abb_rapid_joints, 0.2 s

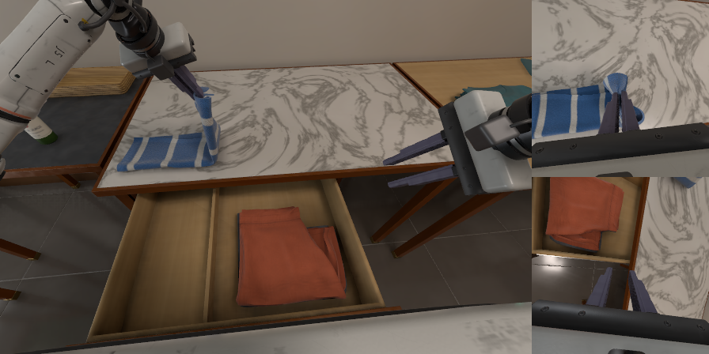R joints 68 89 -53 140 -91 77 -40, 377 -283 325, 41 18 -90, 91 1 42, 34. L joints 78 27 -55 80 -118 87 48, 655 129 355, 47 -22 -86, 1 -97 25, 6. Torso joints 319. Base. Head -5 52. Camera 145 -7 636, 61 -5 -79, -9 -100 0
T_ROB_R: MoveAbsJ [68.4,88.6,-53.2,140.2,-91.3,76.9,-40.0], vmax, fine, tool0;
T_ROB_R: g_MoveTo 34.2;
T_ROB_L: MoveAbsJ [78.1,26.7,-55.3,79.5,-117.6,86.7,47.6], vmax, fine, tool0;
T_ROB_L: g_MoveTo 6.0;
Set_torso [318.9];
Set_base [0.0,0.0,0.0];
Set_head [-5.1,51.9];

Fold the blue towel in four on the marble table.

T_ROB_R: MoveAbsJ [68.4,88.5,-53.2,140.2,-91.3,77.0,-39.9], vmax, fine, tool0;
T_ROB_L: MoveAbsJ [76.8,30.6,-53.2,80.4,-115.0,85.8,45.0], vmax, fine, tool0;
T_ROB_L: g_MoveTo 5.4;
Set_base [0.1,0.0,0.0];
Set_head [-5.2,51.9];
